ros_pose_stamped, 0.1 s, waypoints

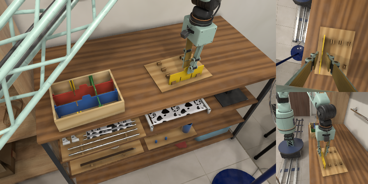R 492 -839 99, 0 0 -100, 100 7 0, 32. Camera -143 -349 784, 61 -23 -76, -33 -94 2
pose: {position: {x: 0.4921, y: -0.8386, z: 0.0991}, orientation: {x: -0.681, y: -0.732, z: 0.000, w: 0.002}}
gripper: {position: 0.0320}

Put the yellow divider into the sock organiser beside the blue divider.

pose: {position: {x: 0.4921, y: -0.8385, z: 0.0941}, orientation: {x: -0.681, y: -0.732, z: 0.000, w: 0.002}}
